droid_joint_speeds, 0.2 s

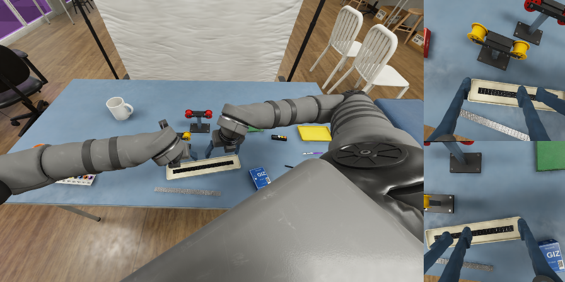R joints 46 63 -67 140 -165 111 56, 370 -257 76, 23 -4 -97, -35 -94 -4, 105. L joints 77 9 -100 113 -158 96 58, 426 -98 78, 35 -17 -92, -37 -93 3, 105. Camera 83 -38 637, 51 -30 -81, -51 -86 0

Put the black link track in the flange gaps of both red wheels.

[0.01, 0.01, -0.01, 0.01, 0.00, -0.01, 0.01, 0.15, 0.05, -0.01, -0.04, 0.00, 0.05, -0.06, 0.06, 0.15]
